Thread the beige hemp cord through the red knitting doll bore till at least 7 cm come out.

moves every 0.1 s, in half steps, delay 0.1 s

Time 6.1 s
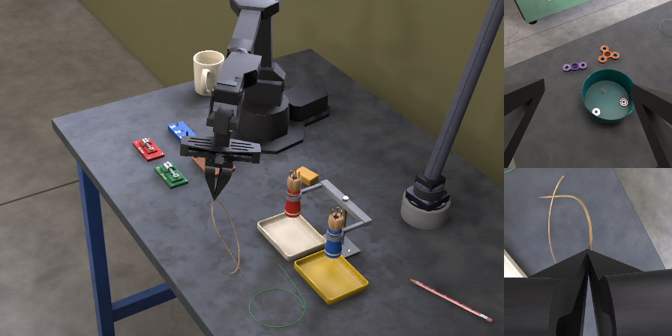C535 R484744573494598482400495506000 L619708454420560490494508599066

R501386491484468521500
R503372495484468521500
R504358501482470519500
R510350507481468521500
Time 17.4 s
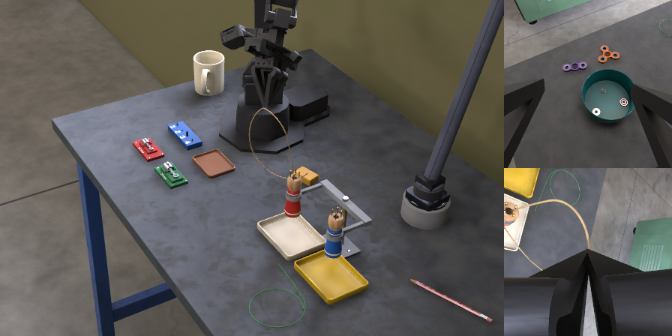C535 R506704589488581442439448440000 L619708454420560490494508599066

hold
hold
hold
hold
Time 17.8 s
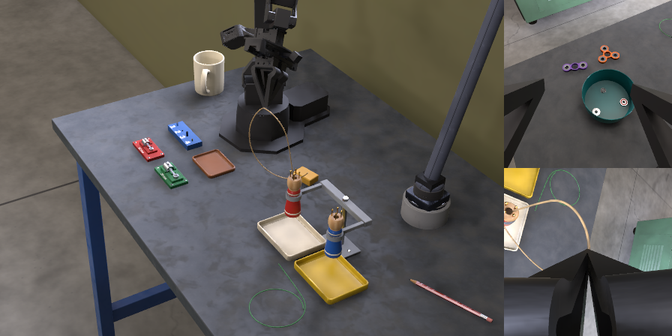C535 R506704588488581442439448440000 L619708454420560490494508599066

hold
hold
hold
hold
hold
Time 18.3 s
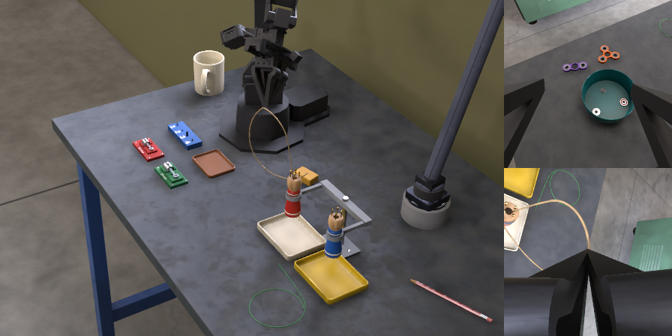C535 R506704588488581442439448440000 L619708454420560490494508599066

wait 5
R499478502494500501500
R501480503
R502482504
R504482505494500501500
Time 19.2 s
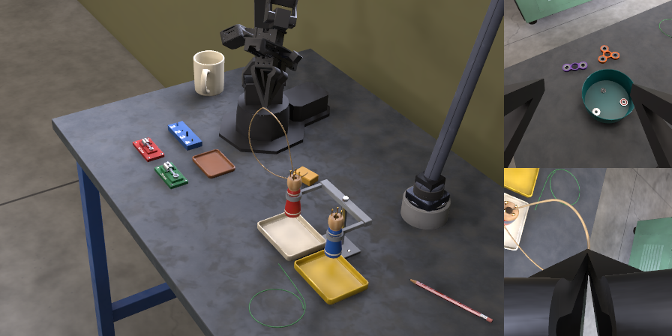C535 R505704589488581442440448440000 L619708454420560490494508599066

R504486505
R504490505
R502498504
R502502504
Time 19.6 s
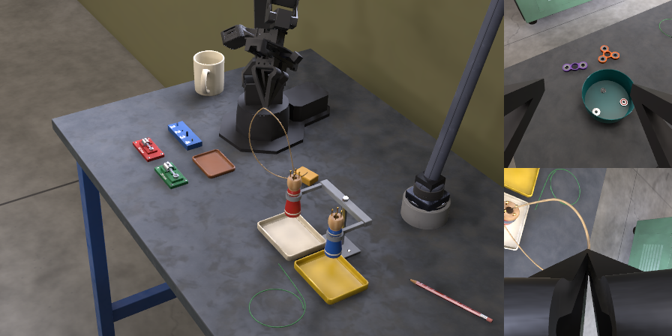C535 R506705589487581442440448440000 L619708454420560490494508599066

R503504502
R501504503
R502498501
hold
